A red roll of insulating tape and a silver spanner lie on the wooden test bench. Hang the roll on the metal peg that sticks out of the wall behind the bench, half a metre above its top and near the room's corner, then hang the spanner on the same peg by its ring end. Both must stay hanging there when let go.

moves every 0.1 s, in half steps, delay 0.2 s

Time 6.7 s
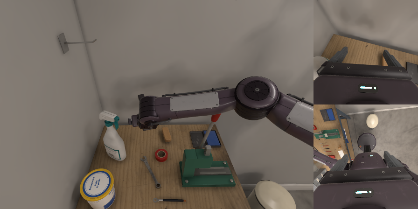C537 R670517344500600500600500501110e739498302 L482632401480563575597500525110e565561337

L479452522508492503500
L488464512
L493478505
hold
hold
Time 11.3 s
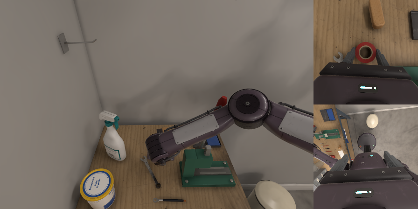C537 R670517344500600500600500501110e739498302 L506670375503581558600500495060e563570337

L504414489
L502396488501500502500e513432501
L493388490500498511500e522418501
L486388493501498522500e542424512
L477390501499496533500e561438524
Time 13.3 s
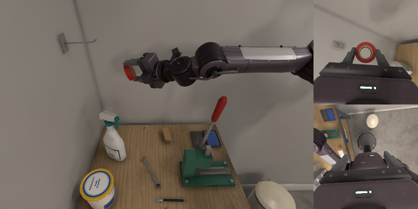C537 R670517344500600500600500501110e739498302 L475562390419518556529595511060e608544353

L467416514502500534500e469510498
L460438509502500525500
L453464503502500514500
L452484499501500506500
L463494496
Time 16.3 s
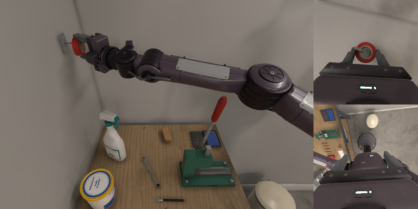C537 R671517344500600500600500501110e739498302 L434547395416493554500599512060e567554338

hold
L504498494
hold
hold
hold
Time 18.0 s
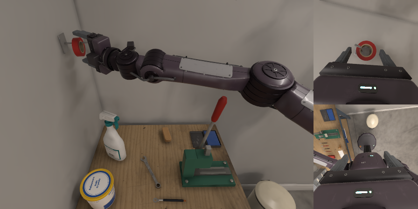C537 R670517344500600500600500501110e739498302 L437547392416493554500599512086e574552343

L547502469
L532502478
L516502487e512492503
L506500493e502494499
hold
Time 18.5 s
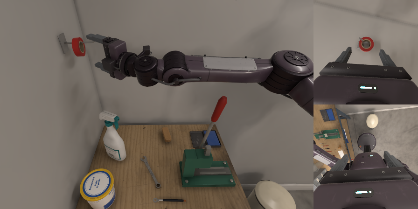C537 R671516344500600500600500501110e739498302 L449548385416493554500599512086e586549349

hold
hold
hold
hold
L504496498
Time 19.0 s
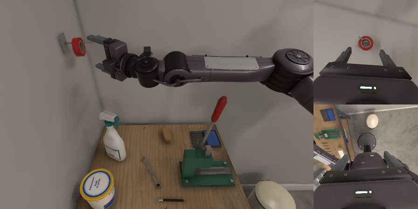C537 R670517344500600500600500501110e739498302 L449548385416493554500599512086e586549349

hold
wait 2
L503498497502500499500
L499500494505500496500
L497506488508498492500
L494514481514494487500e493502499
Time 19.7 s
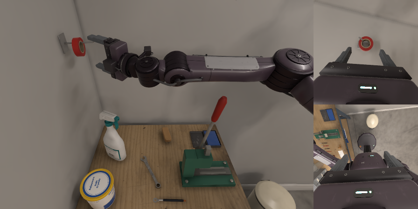C537 R670517344500600500600500501110e739498302 L449548385416493554501599514086e586548349

L489522474520492480500e492504497
L485530471526492474500e491500493
L483538466531488471500e486498493
L482544460536486467500e485496491
L485554454542484462500e483496490
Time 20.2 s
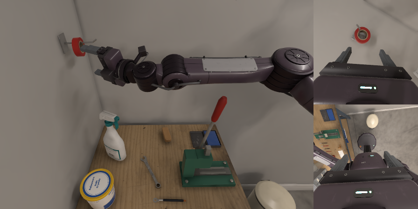C537 R670516344500600500600500501110e739498302 L445556378412501547519592535086e584547348

L486562452547480458500e484496489
L487568451551476456500e482496488
L491576449556472454500e479496487
L496582451559470450500e481496486
L503588451561466450500e478496485
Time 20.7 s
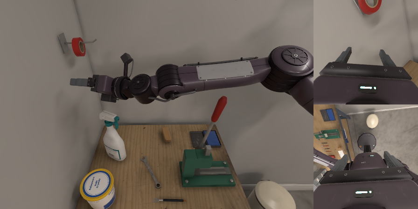C537 R670517344500600500600500501110e739498302 L440575366407519532538553576086e580545345

L509594450564460451500e479494483
L518596455564456451500e479494483
L526596460563454449500e479496483
L535598465563450449500e479496481
L543596468560446452500e479496481
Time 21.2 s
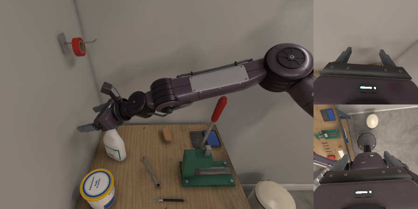C537 R670516344500600500600500501110e739498302 L443601354414549518511484598086e575543340

L550592474556442454500e479496481
L556588482554440453500e479498481
L562584486550440454500e477500482
L566576491546440456500e479500481
L568570497540440456500e479502481
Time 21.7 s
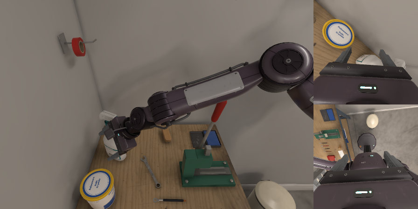C537 R670517344500600500600500501110e739498302 L456628348436576509446447565086e570541335

L570562500534440459500e480500480
L571554502529442461500e481502482
L570546505525446463500e482504484
L566538506520450465500e482504484
L562532508516454467500e485504485
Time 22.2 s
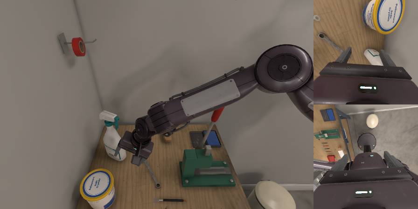C537 R670517344500600500600500501110e739498302 L475645348464593508407464507086e566540330

L558526508513458470500e487504486
L553520506509462474500e488504488
L546514506506466478500e489504490
L540510507505472481500e490506491
L533506505504480485500e492504492
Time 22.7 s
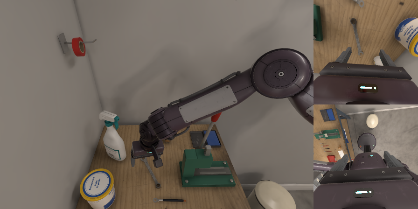C537 R670516344500600500600500501110e739498302 L490652350487599509406490466086e563540327

L525504502502484488500e493504494
L518502501501490493500e494506496
L511500500501494497500
hold
hold
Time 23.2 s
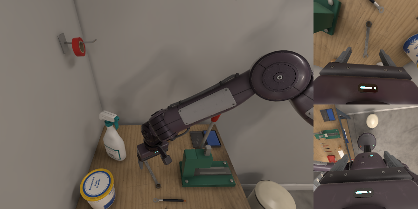C537 R670517344500600500600500501110e739498302 L495654352495599509412500453086e562540326

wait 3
L501498497
hold
L501498497
hold
hold
L501510497500500500460
L498524496502500499460
L497546497502500499460
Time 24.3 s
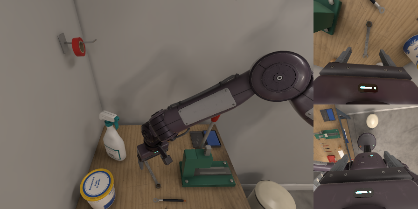C537 R670517344500600500600500501110e739498302 L495654352495599509412500453086e561541326

L496564495500500500460
L497564497
L497550499
L500534500
L502520499
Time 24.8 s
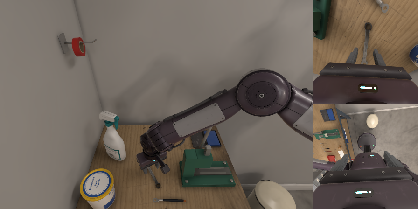C537 R670517344500600500600500501110e739498302 L494670351495599509412500453042e556552325

hold
hold
L504498498
hold
hold
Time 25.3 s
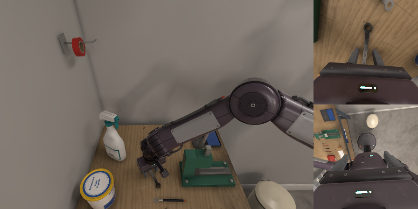C537 R670517344500600500600500501110e739498302 L494674351495599510412500453041e556555325

hold
L502498499502500499460
hold
hold
L501498497
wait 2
